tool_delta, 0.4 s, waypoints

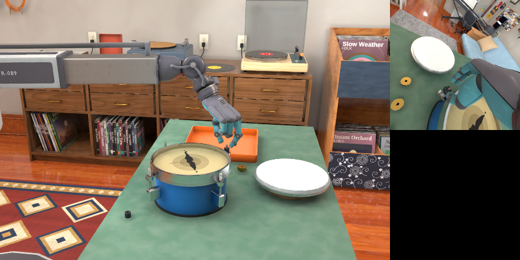R 93 447 1114, -1 100 1, 80 1 -60, 26, tips 15 27 121, 23 68 123, 7 68 122, -9 31 78, -19 32 70. Base. Camera 592, 0 35 94, 100 0 0

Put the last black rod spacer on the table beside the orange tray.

R501500522500500500501t500500500i500501500m500500500r500500500l501500500 B500500500
